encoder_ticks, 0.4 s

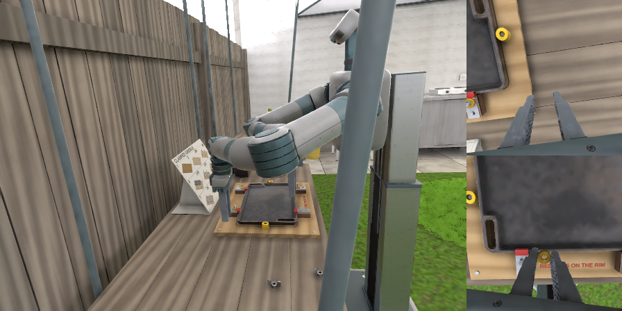R joints 70 0 -97 128 -111 97 136, 295 77 883, 0 -1 -100, -15 -99 1, 23. L joints 76 55 -90 114 78 -83 60, 534 302 889, 0 0 -100, -1 100 0, 34. Torso joints 751. Base. Camera 300 1203 1372, 20 -94 -27, -98 -19 -8
2840,2048,943,3500,791,3157,3599,23,2910,2674,1027,3342,2935,1107,2733,34,751,0,0,2048

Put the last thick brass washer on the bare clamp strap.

2823,1962,901,3440,765,3133,3528,15,2910,2672,1026,3342,2934,1107,2734,34,751,0,0,2048
